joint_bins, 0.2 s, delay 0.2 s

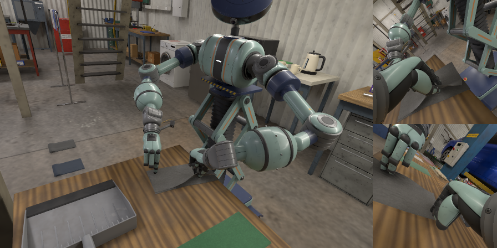R joints 73 3 -97 73 -129 23 -152, 567 221 864, 16 30 -94, 44 83 34, 0, tips 21 44 80, 18 46 124, 6 44 74, -10 40 66. L joints 42 67 -51 94 120 -76 -86, 441 319 879, -2 -17 -99, 14 97 -17, 0, tips 15 -37 126, 25 -51 126, 6 -51 126, -10 -43 56. Torso joints 408. Camera 849 758 1379, -53 -71 -46, -82 56 9

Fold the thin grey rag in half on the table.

128 128 128 128 128 128 128 0 128 128 128 128 128 128 128 128 128 128 128 128 128 128 128 128 128 128 128 63 128 132 128 128 122 128 128 124 128 128 128 130 128
